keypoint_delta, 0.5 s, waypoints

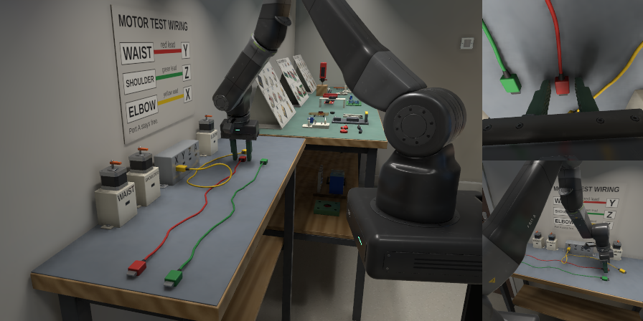R 0 346 1174, 7 97 25, -97 0 26, 35. Camera 362, 0 29 96, 100 1 0

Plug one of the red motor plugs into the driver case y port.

R500500500466500509534500491
